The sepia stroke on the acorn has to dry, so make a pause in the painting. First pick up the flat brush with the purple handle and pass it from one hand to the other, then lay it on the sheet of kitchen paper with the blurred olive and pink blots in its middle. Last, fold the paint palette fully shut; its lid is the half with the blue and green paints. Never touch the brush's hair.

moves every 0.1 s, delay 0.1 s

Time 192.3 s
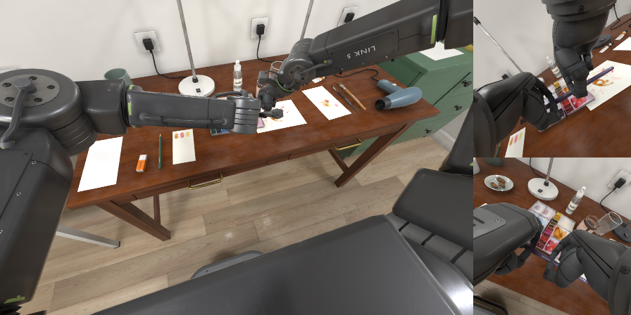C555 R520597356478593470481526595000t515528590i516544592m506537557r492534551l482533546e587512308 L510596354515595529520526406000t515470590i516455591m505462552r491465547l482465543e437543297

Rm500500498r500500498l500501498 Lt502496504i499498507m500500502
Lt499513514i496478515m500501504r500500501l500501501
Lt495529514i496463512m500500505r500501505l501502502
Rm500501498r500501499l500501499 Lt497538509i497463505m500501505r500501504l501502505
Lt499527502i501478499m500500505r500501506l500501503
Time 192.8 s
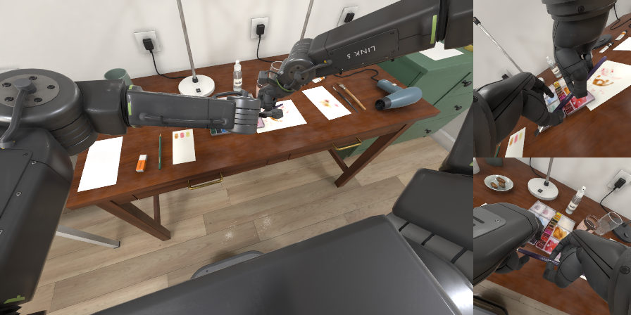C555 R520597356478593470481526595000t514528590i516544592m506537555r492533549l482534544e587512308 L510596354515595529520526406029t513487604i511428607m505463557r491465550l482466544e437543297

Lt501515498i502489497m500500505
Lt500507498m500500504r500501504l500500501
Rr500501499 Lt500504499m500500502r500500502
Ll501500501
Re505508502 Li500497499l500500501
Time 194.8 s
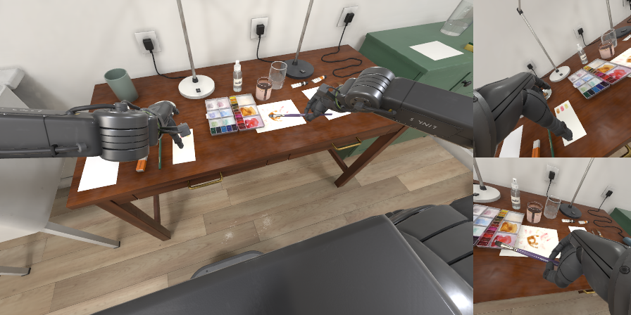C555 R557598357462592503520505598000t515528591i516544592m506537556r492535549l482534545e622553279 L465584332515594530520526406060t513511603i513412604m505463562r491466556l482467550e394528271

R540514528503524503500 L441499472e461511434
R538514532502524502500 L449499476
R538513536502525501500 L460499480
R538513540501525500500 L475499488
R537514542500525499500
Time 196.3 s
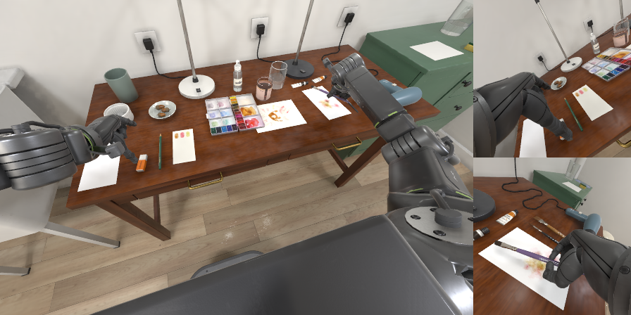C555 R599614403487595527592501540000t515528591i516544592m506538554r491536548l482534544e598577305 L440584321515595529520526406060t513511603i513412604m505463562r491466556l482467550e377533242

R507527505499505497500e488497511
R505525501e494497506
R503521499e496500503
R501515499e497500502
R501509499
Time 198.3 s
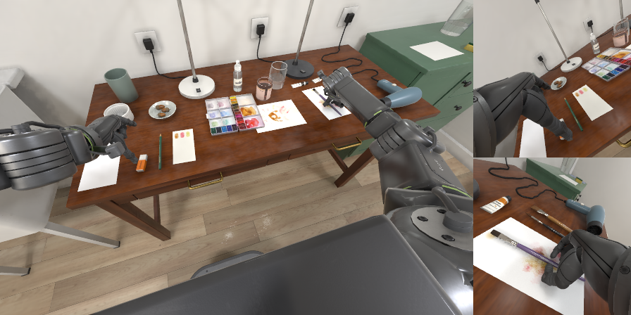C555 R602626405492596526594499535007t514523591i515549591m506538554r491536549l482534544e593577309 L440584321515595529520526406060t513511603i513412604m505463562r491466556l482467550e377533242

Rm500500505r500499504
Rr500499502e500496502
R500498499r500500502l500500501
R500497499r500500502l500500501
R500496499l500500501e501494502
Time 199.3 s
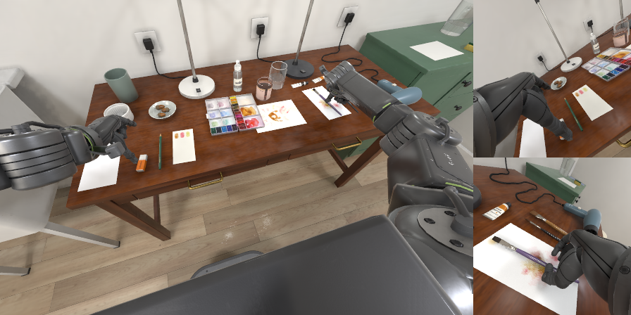C555 R602620404492596526594498535009t514524591i515555592m506537562r491534555l482533549e596572309 L440584321515595529520526406060t513511603i513412604m505463562r491466556l482467550e377533242

R493447478e525464488
R494457478e521470488
R496474484
hold
R499496497
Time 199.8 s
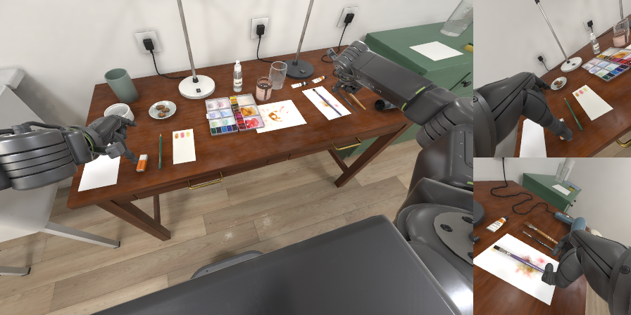C555 R600605398492596527594498535009t514524591i515555592m506537562r491533555l482533550e605560305 L440584321515595529520526406060t513511603i513412604m505463562r491466556l482467550e377533242

hold
hold
hold
Rt501496505i499505506
Rt500486512i497516512
Rt500474513i498528512
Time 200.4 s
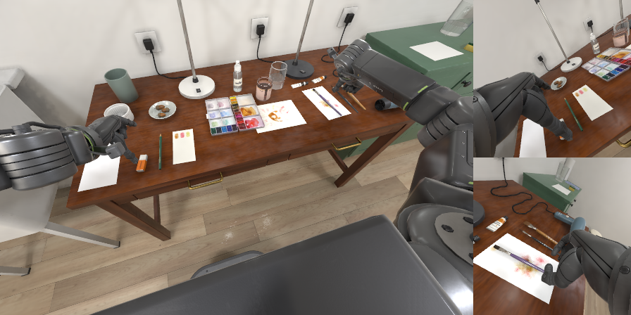C555 R600604397492596526594499535012t515522593i514558595m506537562r491533555l482533550e605559305 L440584321515595529520526406060t513511603i513412604m505463562r491466556l482467550e377533242

Rt499472508i499525506
Rt499478502i501518500
Rt499488499
Rt499495499
hold
R496499499500498499500t499507501i500497501
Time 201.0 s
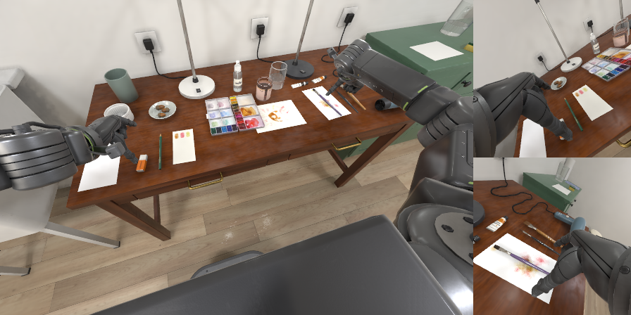C555 R600604397492596526594499535060t513490603i513589604m506537562r491533555l482533550e605559305 L440584321515595529520526406060t513511603i513412604m505463562r491466556l482467550e377533242

R485500497501491497500t500511501i500491501e502497499
R474501495502484494500t500514501i500489501e505497495
R467502493502479492500t500512500i500488500e505496496
R464502493502477492500t500511500i500488500
R464502493502477491500t500513500i500487500
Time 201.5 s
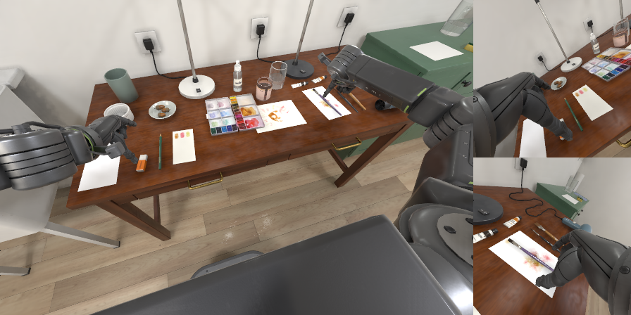C555 R593604397493596527588493547041t513504605i513577605m506537562r491533555l482533550e606558304 L439584321515595529520526406060t513511603i513412604m505463562r491466556l482467550e377533242

R465501494502476491500t500513500i500487500
R465500494503476491500t500511500i500488500
R465500495503476492500t500508500i500489500
R466500495503477492500t500499500i500498500
R467499495503477492500t500505499i500493499m500500499r500501499l500500499
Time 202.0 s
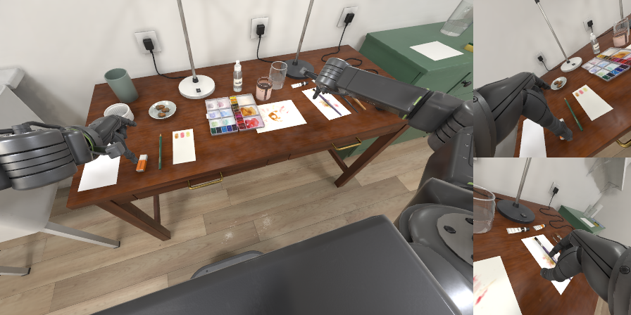C555 R579605395497596528566481573015t513520605i513559605m506537562r491533555l482533550e608558302 L440584321515595529520526406060t513511603i513412604m505463562r491466556l482467550e377533242

R467498495503477491500t500502500i500497500m500500501r500501500l501500500
R468498496503476491500t500503499i500498499
R468498496503476491500t500499500i500501500r500500501
R468498497503476491500t500501500i500499500
R468497497504477491500t500505499i500495499m500500499r500500499l500500499
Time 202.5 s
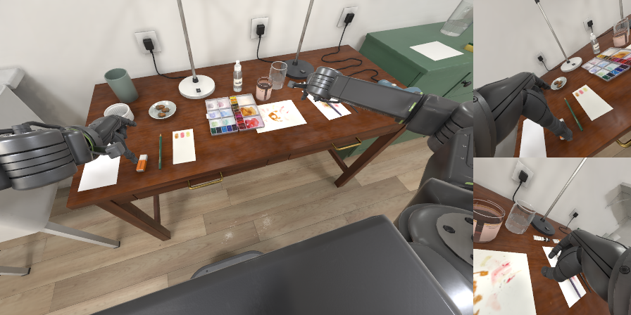C555 R565605394500595531533471590011t513522604i513555605m506537563r492534555l483533550e608559302 L440584321515595529520526406060t513511603i513412604m505463562r491466556l482467550e377533242

R469497497504477491500t500510498i501490498m500500497r500500497l500500498
R469497497504477491500t500499500i500502500m499500500r500499500l500500499
R469497497504477491500t500499501i500502501r500500501l500500501
R469497497504477491500t500496502i499506502
R470497498504477491500
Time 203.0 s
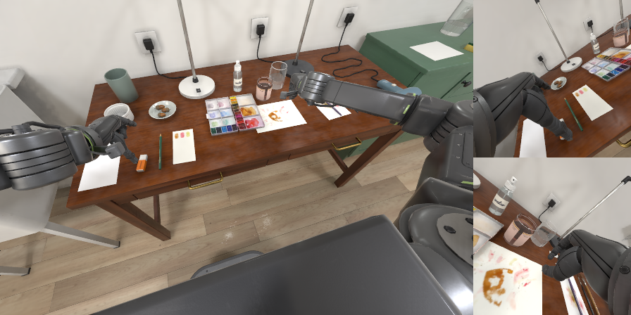C555 R552604393501593536498464593007t513525604i513552605m505537562r492534555l482533550e607559303 L440584321515595529520526406060t513511603i513412604m505463562r491466556l482467550e377533242

R470497498504477491500t500499500
R470497498504477491500
R469497498504477491500
R469497497504477491500
R469498497504477491500
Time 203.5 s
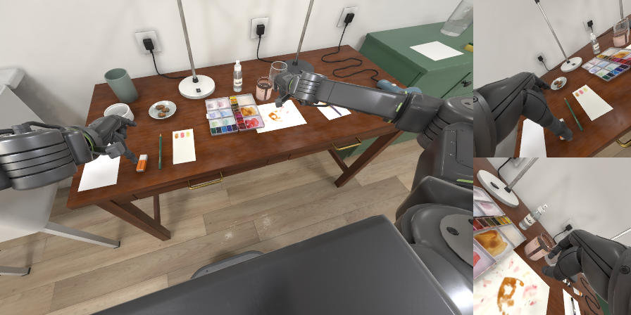C555 R541603393501591541467461586009t513524604i513554606m505537563r492534555l482533550e604559306 L440584321515595529520526406060t513511603i513412604m505463562r491466556l482467550e377533242

R468499497504477490500
R468499498504477490500
R467500497505477490500
R467500497505477490500e483490515
R466501496505477490500
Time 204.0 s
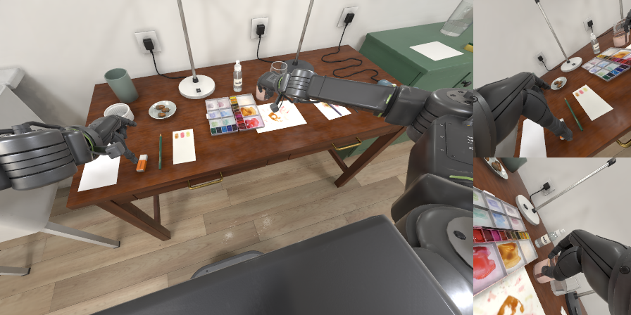C555 R526603392500588547434465566009t513524604i513554606m505537563r492534555l482533550e600558310 L440584321515595529520526406060t513511603i513412604m505463562r491466556l482467550e377533242

R466502496504478490500
R464503496504478490500e476481518
R463505496504478490500e470472520 Le501500501
R462506495504478489500e463463521
R461507494504478489500e456460521
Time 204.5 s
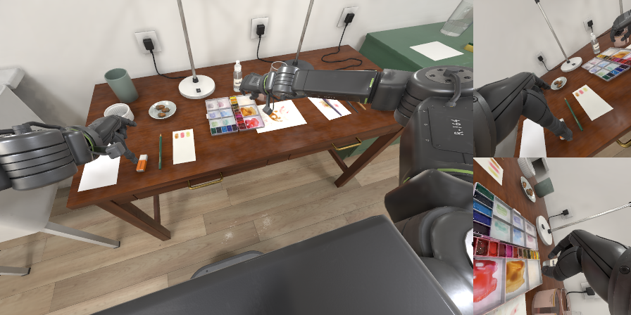C555 R511604392496586552412473539009t513524604i513554606m505537563r492534555l482533550e592551316 L440584321515595529520526406060t513511603i513412604m505463562r491466556l482467550e377533242

R460508493504478488500e449458519
R459510493505478488500e440461518
R457512492505478488500
R455514491504478488500
R454516490504479488500
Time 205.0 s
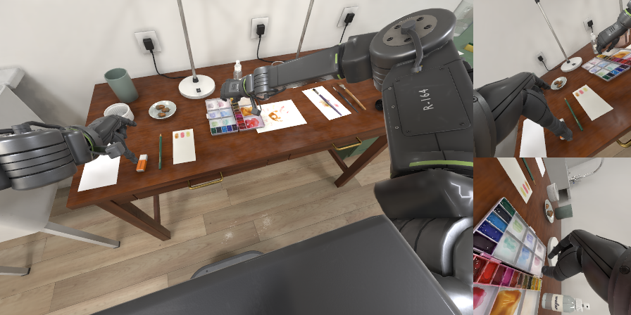C555 R494609389493583555401487508009t513524604i513554606m505537563r492534555l482533550e572536324 L440584321515595529520526406060t513511603i513412604m505463562r491466556l482467550e377533242

R455516490503481489500
R459517490503483490500
R466515490502486491500
R474512491502490493500
R484507494
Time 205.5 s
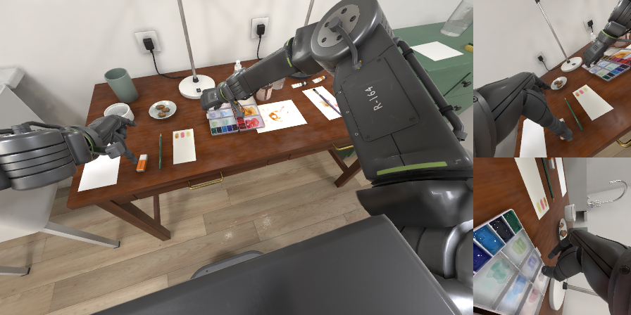C555 R477616386491582556401501483009t513524604i513554606m505537563r492534555l482533550e548532326 L440584321515595529520526406060t513511603i513412604m505463562r491466556l482467550e378533242

hold
hold
hold
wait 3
R502500500500499500500
hold
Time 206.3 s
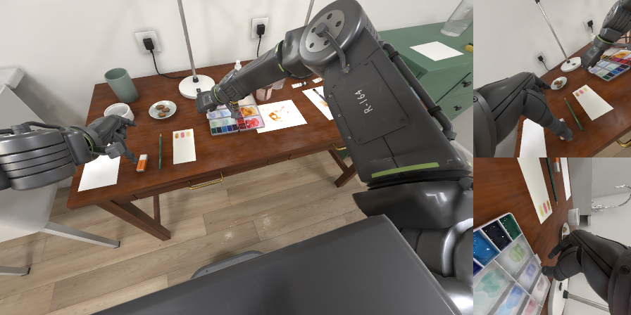C555 R474617385492582557402504480009t513524604i513554606m505537563r492534555l482533550e543534326 L440584321515595529520526406060t513511603i513412604m505463562r491466556l482467550e378533242

hold
hold
hold
R501506499
R501513499
R501517499
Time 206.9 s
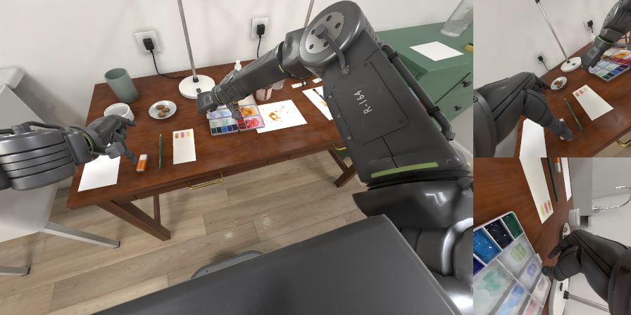C555 R475618385491582557402504479009t513524604i513554606m505537563r492534555l482533550e543534326 L440584321515594529520526406060t513511603i513412604m505463562r491466556l482467550e378533242

R500515500
R500510499
R501505499
hold
hold
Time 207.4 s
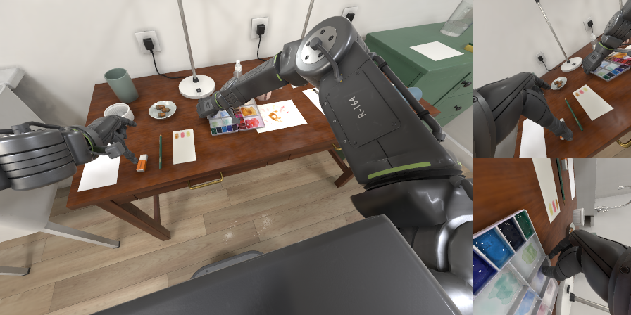C555 R475623385491582557402504479009t513524604i513554606m505537563r492534555l482533550e543539327 L440584321515594529520526406060t513511603i513412604m505463562r491466556l482467550e378533242

hold
Rt500504500i500494500
hold
Rt500505500
Rt501504500i501496500
Rt501504500i500499499
Rt501505500
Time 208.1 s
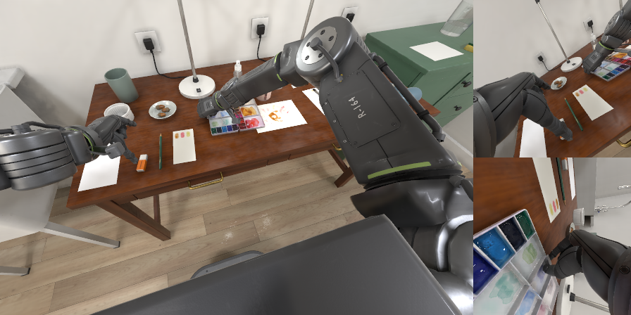C555 R475623385491582557402504479002t512528604i513550606m505537563r492534555l482533550e543539327 L440584321515595529520526406060t513511603i513412604m505463562r491466556l482467550e378533242

Rt501505500
Rt501505500i500499500
Rt501505500i500499500
Rt502504499i501496499
Rt502508497i502491497m501499498r500500498l500500498
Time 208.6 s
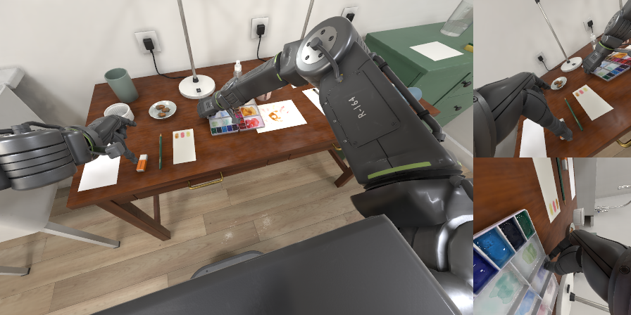C555 R475623385491582557402504479000t512532605i513550606m505537563r492534555l482533550e543539327 L440584321515595529520526406060t513511603i513412604m505463562r491466556l482467550e378533242

Rt502511495i502487495m501500497
Rt502507497i501491497r500500497l501500498
Rt501504498i500495498m500500497l501500498
Rt502504499m500500497r500500498
Rr500500498l500500498
Rm500500497
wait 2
R501494500500500501500
R502489500500500503500
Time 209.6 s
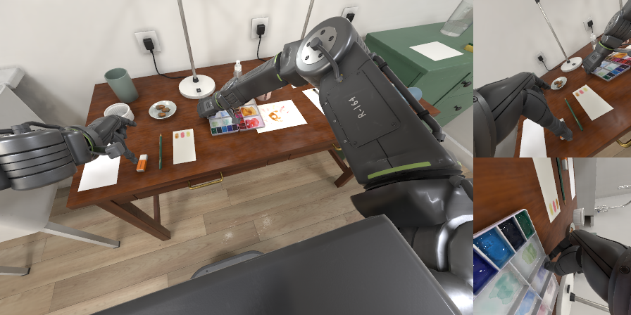C555 R475623385491582557402504479000t512533604i513549605m506537556r492534551l482533546e543539327 L440584321515595529520526406060t513511603i513412604m505463562r491466556l482467550e378533242

R505479500499500507500
R508473500498500510500
R512468501497500513500
R515466502496500515500t501506498r500501499l500501499
R518468503496500519500t501507497i501493498
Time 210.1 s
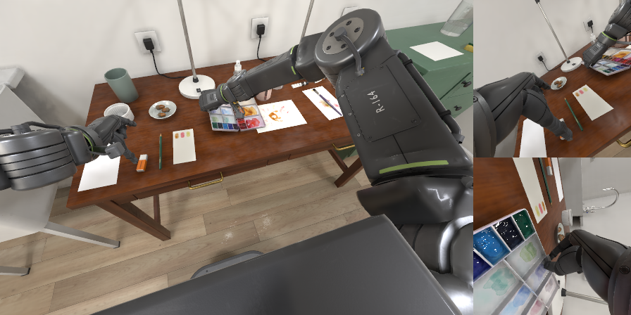C555 R477614386482581555402493479000t512533604i513549605m506537556r492534551l482533546e551537327 L440584321515594529520526406060t513511603i513412604m505463562r491466556l482467550e378533242

R520472504495500522500t501508497i501492498m500500499r500501498l500501498
R521477504495500524500t500508497i501492497m500500498
R522481504495500524500t501509497i502491497r500501498l500501498
R522483504495500524500t501510497m500501498
R523485505495500524500t501510496r500501498
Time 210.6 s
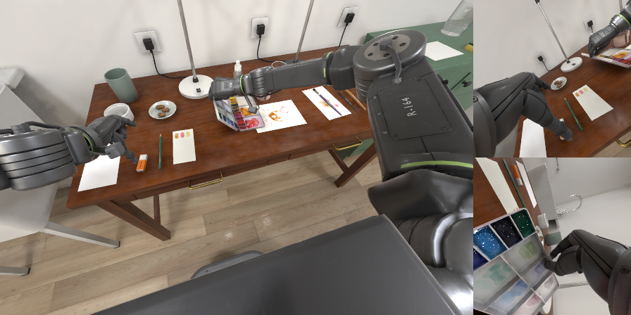C555 R483604387458576550409463481000t513535604i514547604m506537554r492535548l482535544e569543326 L440584321515595529520526406060t513511603i513412604m505463562r491466556l482467550e377533242

R524488505495500525500t500510496
R525490505495500525500
R526492505495500525500
R525493504496500524500
R518496503497500517500
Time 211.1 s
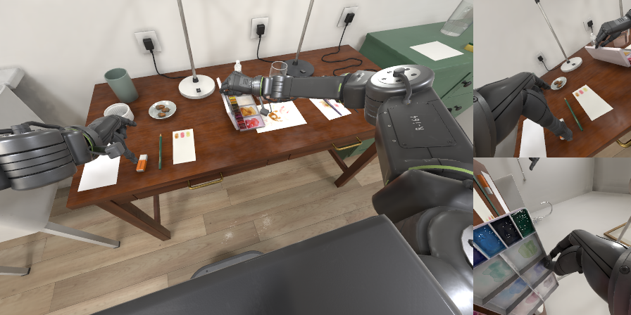C555 R492599389435561545427433485000t513535604i515547605m506538553r492536547l482535543e579555323 L440584321515595529520526406060t513511603i513412604m505463562r491466556l482467550e377533242

hold
hold
R501499499
hold
hold
R511498502t500505498i500496498
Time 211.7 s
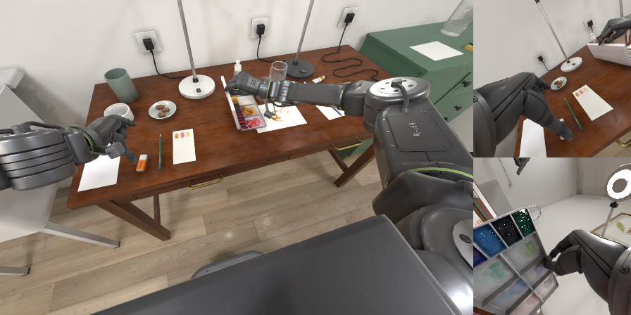C555 R496598390428554544435425487000t513535604i515547605m506538553r492536547l482535543e581560321 L440584321515595529520526406060t513511603i513412604m505463562r491466556l482467550e377533242

R522497505t499500500i500499500
R533498508t500499500i500501500
R539501508t500499500i500502500
R539505508501504495500t500499500i500502500
R537510507502507489500t500498500i500502500
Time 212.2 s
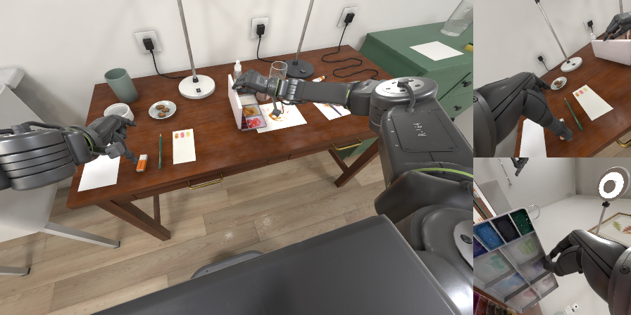C555 R504597392428554544435425486000t513532604i514549605m506538553r492536547l482535543e584559320 L440584321515595529520526406060t513511603i513412604m505463562r491466556l482467550e377533242

R532517506502510485500t500490500i500509500m500499503r500500502l500499502
R528523505502511483500t499484500i499517500r500499503
R523526505502512484500t500484500i499516500m500500505r500498506l501498505
R519528504501512485500i499508500m500500505l500499503
R514529503501510489500m500500505r500500503l500500503
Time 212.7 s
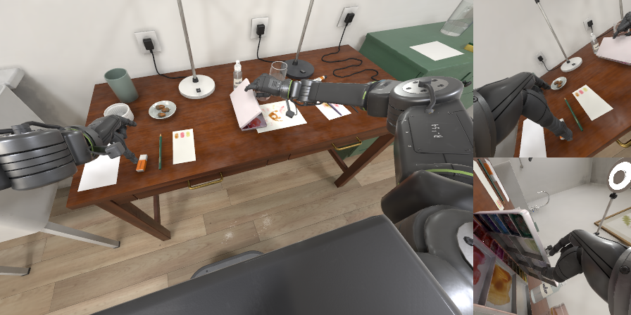C555 R517604395443563552423436493015t513521604i514561605m506537556r492535549l482534545e590557317 L440584321515595529520526406060t513511603i513412604m505463562r491466556l482467550e377533242

R512528503500509493500t500498500m499499504r500500502l500500501
R510524502500507496500l500500501
R509519502500505497500r500500502l500500501
R508512502m500500501l500500501
R509506502500502497500r500500501l501499502
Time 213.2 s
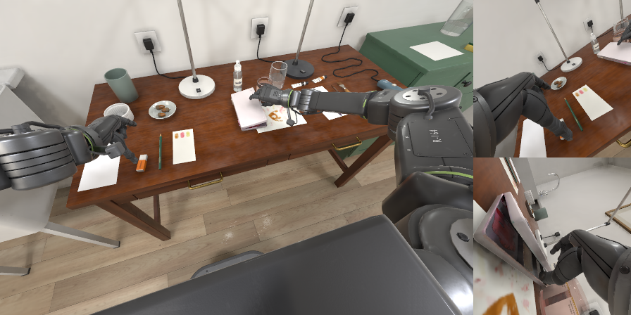C555 R523616397459569559415447503025t513513604i513566605m505536562r492534554l482533548e592561315 L440584321515595529520526406060t513511603i513412604m505463562r491466556l482467550e377533242

R511503503500501493500
R511502502500500488500
R506504502499500483500
R501507500499500481500
R499506500499500485500
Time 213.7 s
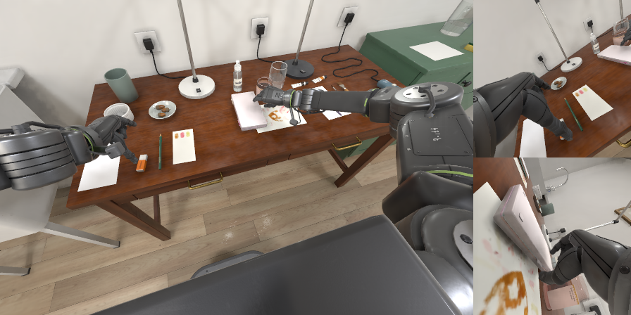C555 R527619398466573559411454504025t513513604i513566605m505536562r492534555l482532550e591558316 L440584321515595529520526406060t513511603i513412604m505463562r491466556l482467550e377533242

R499503499500500491500
hold
hold
hold
Ri500499500
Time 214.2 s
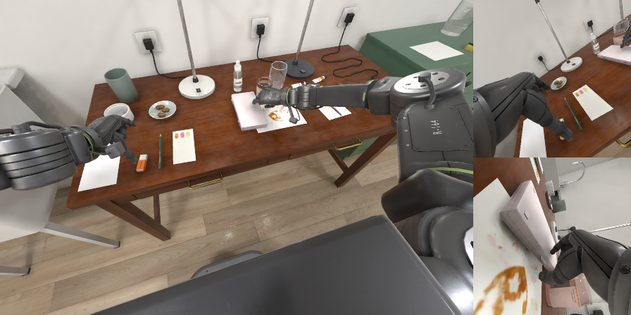C555 R527621399478578559405469505025t513513604i513566605m505536562r492534555l482532550e589554318 L440584321515595529520526406060t513511603i513412604m505463562r491466556l482467550e377533242

hold
hold
R499499499
hold
Ri500499500
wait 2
R500490498
R501480497
R503468491
R505463483
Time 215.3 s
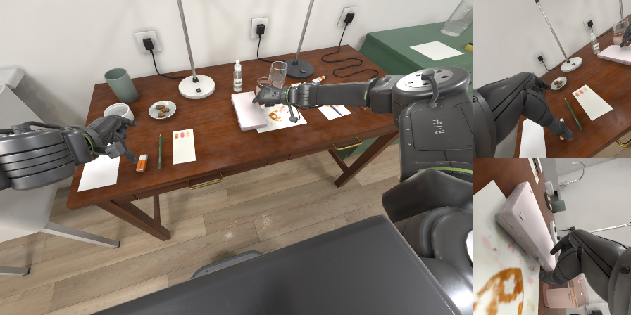C555 R527618398478578559405469505025t513513604i513565605m505536562r492534555l482532550e590552317 L440584321515595529520526406060t513511603i513412604m505463562r491466556l482467550e377533242

R508461473
R510464468
R508475473
hold
hold
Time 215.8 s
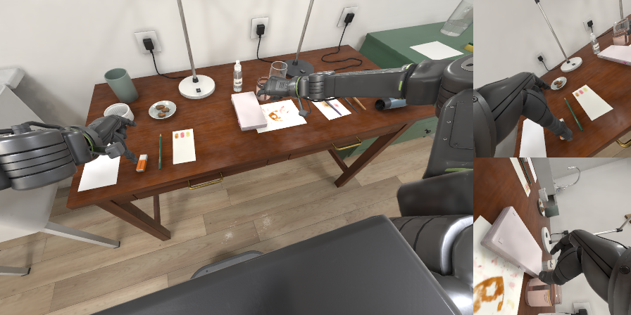C555 R530604389478577559405469505025t513513604i513565605m505536562r492534555l482532550e600542310 L440584321515595529520526406060t513511603i513412604m505463562r491466556l482467550e377533242

hold
R500499499
hold
hold
hold
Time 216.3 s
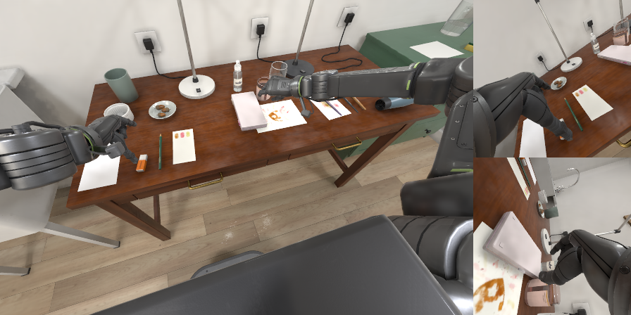C555 R530603388478578559405469505025t513513604i513565605m505536562r492534555l482532550e601541309 L440584321515595529520526406060t513511603i513412604m505463562r491466556l482467550e377533242

hold
hold
hold
hold
hold
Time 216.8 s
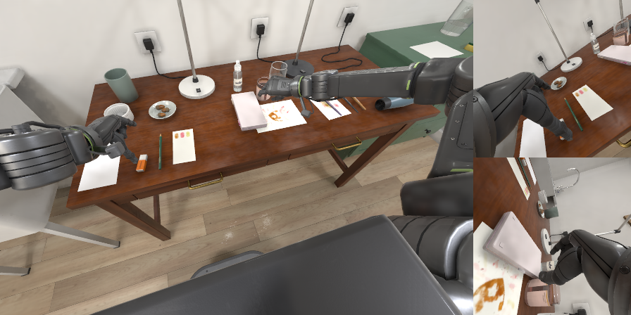C555 R530603388478578559405469505025t513513604i513565605m505536562r492534555l482532550e601541309 L440584321515595529520526406060t513511603i513412604m505463562r491466556l482467550e377533242

done
